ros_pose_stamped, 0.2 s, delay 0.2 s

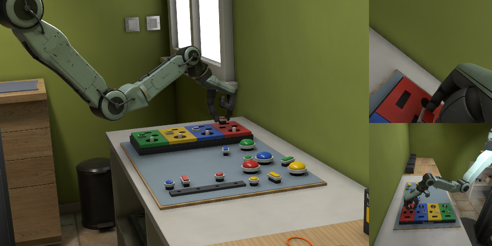R 632 437 92, 0 -1 -100, 94 34 0, 11, tips 20 35 149, 21 76 150, 8 54 76, -13 51 67. Base. Camera 678 -1611 572, -9 97 -24, 100 8 -5
pose: {position: {x: 0.6315, y: 0.4370, z: 0.0920}, orientation: {x: 0.574, y: 0.819, z: -0.004, w: 0.003}}
gripper: {position: 0.0105}
thumb: {thumb_x: 0.0195, thumb_y: 0.0354, thumb_z: 0.1486}
index: {index_x: 0.0209, index_y: 0.0761, index_z: 0.1501}
middle: {middle_x: 0.0083, middle_y: 0.0539, middle_z: 0.0757}
ring: {ring_x: -0.0133, ring_y: 0.0515, ring_z: 0.0673}
base: {forward: 0.0000, left: 0.0000, turn_left: 0.000}

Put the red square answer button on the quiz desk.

pose: {position: {x: 0.6319, y: 0.4395, z: 0.0869}, orientation: {x: 0.573, y: 0.820, z: 0.000, w: 0.003}}
gripper: {position: 0.0000}
thumb: {thumb_x: 0.0206, thumb_y: 0.0474, thumb_z: 0.1451}
index: {index_x: 0.0227, index_y: 0.0636, index_z: 0.1468}
middle: {middle_x: 0.0083, middle_y: 0.0531, middle_z: 0.0764}
ring: {ring_x: -0.0133, ring_y: 0.0506, ring_z: 0.0678}
